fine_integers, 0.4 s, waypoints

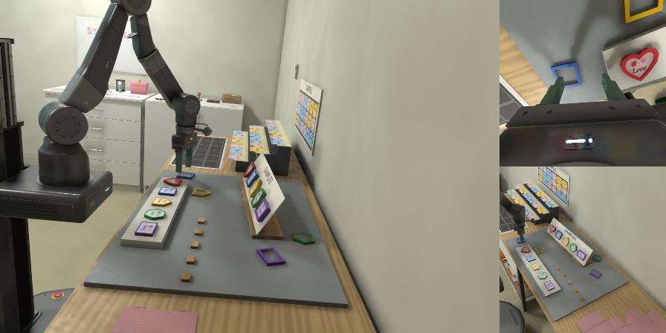R 405 180 63, 0 0 -100, -29 -96 0, 69. Base. Camera 597 -1148 487, 3 96 -29, 99 0 10
40480,18030,6273,31049,-4523,82,6851,0,0,0

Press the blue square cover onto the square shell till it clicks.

40942,21696,4759,31326,-2643,70,6851,-2,-22,0
